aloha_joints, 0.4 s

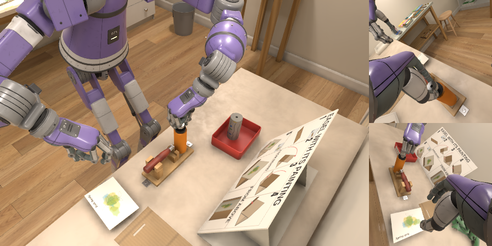R joints 34 67 9 105 90 -82 -30, 439 -371 222, 0 0 -100, 72 70 0, 51, tips 15 14 124, 24 80 125, 7 80 125, -10 40 66. L joints 102 15 -87 76 111 -65 -58, 473 -87 148, 0 0 -100, 37 93 0, 10, tips 16 -29 124, 15 -64 126, 7 -45 63, -11 -43 56. Torso joints 453. Base. Camera 887 -520 803, -46 50 -74, 72 69 2
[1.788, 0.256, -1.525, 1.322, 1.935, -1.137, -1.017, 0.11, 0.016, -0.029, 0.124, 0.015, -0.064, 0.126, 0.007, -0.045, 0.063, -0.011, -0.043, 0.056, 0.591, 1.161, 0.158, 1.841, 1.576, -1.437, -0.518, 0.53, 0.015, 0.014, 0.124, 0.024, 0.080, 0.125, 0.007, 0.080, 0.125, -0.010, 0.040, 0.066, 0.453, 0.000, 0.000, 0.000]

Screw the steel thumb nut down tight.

[1.791, 0.272, -1.528, 1.361, 1.898, -1.101, -0.940, 0.16, 0.016, -0.026, 0.125, 0.015, -0.067, 0.126, 0.007, -0.045, 0.063, -0.011, -0.043, 0.056, 0.590, 1.160, 0.159, 1.840, 1.577, -1.437, -0.519, 0.52, 0.015, 0.014, 0.124, 0.024, 0.080, 0.125, 0.006, 0.080, 0.125, -0.010, 0.040, 0.065, 0.453, 0.000, 0.000, 0.000]
